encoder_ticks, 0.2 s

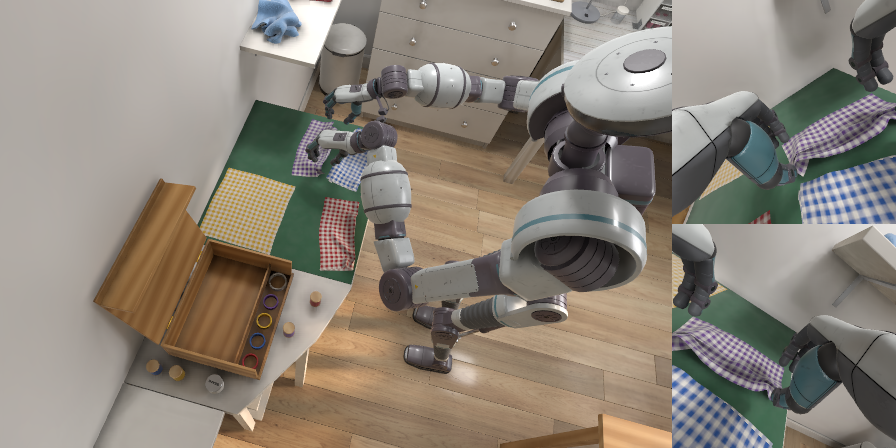R joints 20 48 -12 114 28 -57 29, 653 -369 91, 19 1 -98, 98 3 20, 40, tips 21 28 153, 30 88 154, 6 88 154. L joints 46 3 -57 101 -15 -89 58, 645 -180 91, 19 0 -98, -98 -4 -19, 40, tips 21 -28 153, 30 -88 155, 6 -88 154. Torso joints 522. Base. Camera 440 741 1328, 7 -49 -87, -95 -29 9
2273,2599,1913,3349,2363,1404,2377,40,21,28,153,30,88,154,6,88,154,2573,2082,1402,3197,1880,1032,2708,40,21,-28,153,30,-88,155,6,-88,154,522,0,0,2048

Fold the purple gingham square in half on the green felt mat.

2337,2605,1884,3327,2419,1332,2360,40,22,27,153,30,89,154,6,88,154,2593,2062,1437,3176,1939,999,2672,40,22,-27,153,30,-88,155,6,-88,154,522,0,0,2048
